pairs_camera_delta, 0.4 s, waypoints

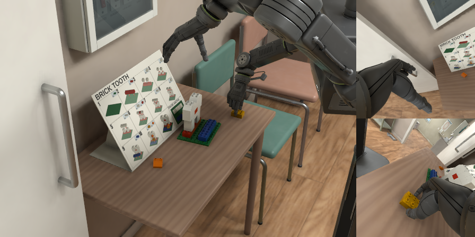R 246 -33 1934, 0 84 55, -47 48 -74, 21, tips 12 16 105, 13 64 105, 6 37 62, -8 34 55, -18 33 50. L 22 -160 1225, 0 84 55, 100 5 -8, 81, tips 13 10 103, 18 -89 104, 3 -90 105, -11 -90 102, -24 -88 86. Base. Camera 1058, 0 -84 -55

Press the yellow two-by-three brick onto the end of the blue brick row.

R: position x=+0 y=+5 z=+3 rotation rx=+0.1 ry=+0.0 rz=-0.1 grip=-3 thumb thumb_x=+0 thumb_y=+2 thumb_z=+0 index index_x=+0 index_y=-3 index_z=+0 middle middle_x=+0 middle_y=+0 middle_z=+1 ring ring_x=+0 ring_y=+0 ring_z=+0 little little_x=+0 little_y=+1 little_z=+0 | L: position x=+0 y=+0 z=+0 | base forward=+0 left=+0 turn_left=+0.0
